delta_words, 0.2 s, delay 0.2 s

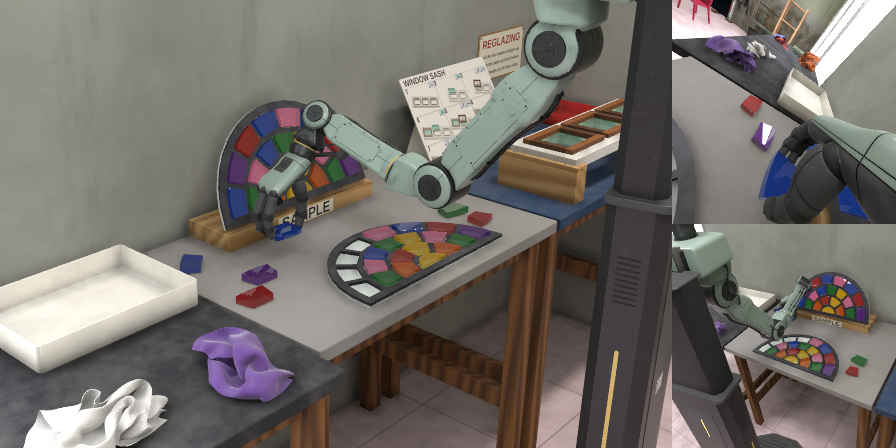R -115 846 2007, 0 100 0, -78 0 -62, 64, tips 20 15 149, 31 99 150, 8 97 150, -13 50 70. Base. Camera 927, 0 39 92, 100 -1 0

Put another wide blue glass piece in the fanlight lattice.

R right 41 up 11 near 40 tipnear 1 cw 22 close 15t501514499i499492500m500493499r500501498 B500500500
